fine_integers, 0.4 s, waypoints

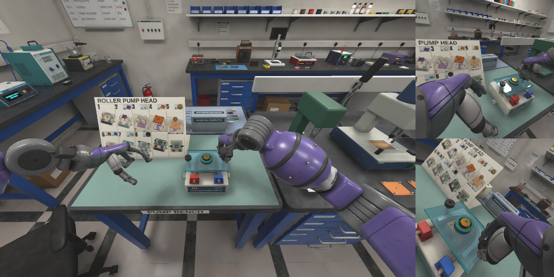R 497 -66 129, -1 1 -100, 93 36 -1, 17, tips 15 31 124, 24 61 126, 6 64 125, -10 43 56. L 401 217 179, -13 -59 -80, -99 15 5, 74, tips 15 -4 125, 23 -91 126, 6 -94 125, -10 -41 66. Base. Head 0 41. Camera 134 0 546, 75 0 -66, 0 -100 0
49745,-6612,12888,-17776,-25785,2,1656,1485,3081,12407,2448,6088,12578,587,6387,12511,-995,4321,5589,40134,21654,17882,16967,-19348,5190,7360,1518,-385,12471,2320,-9115,12569,649,-9374,12547,-987,-4057,6628,0,0,0,13,7217

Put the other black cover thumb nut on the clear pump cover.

49803,-6675,12839,-25085,-18862,68,1625,1452,3008,12413,2506,6141,12582,584,6480,12513,-994,4329,5592,43564,17025,17143,20348,-18952,3671,4219,1516,-2049,12455,2362,-7618,12523,647,-7411,12551,-987,-4057,6594,15,3,3,5,7215
